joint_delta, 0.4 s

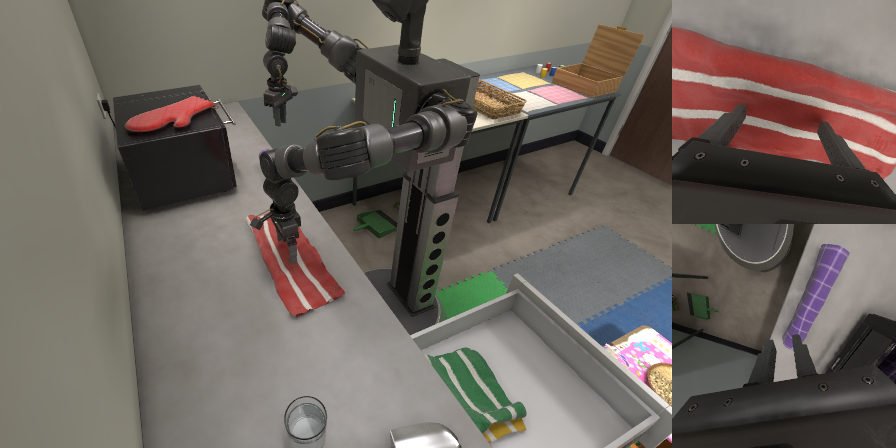R joints 133 52 -122 142 -73 18 50, 359 -330 1112, 0 0 -100, 82 57 0, 24. L joints 99 18 -119 98 -63 5 -12, 524 160 944, 0 0 -100, 0 -100 0, 100. Torso joints 806. Camera 767 1015 1739, -33 -70 -63, -90 43 0

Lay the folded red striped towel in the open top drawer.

L486497491493513489496500
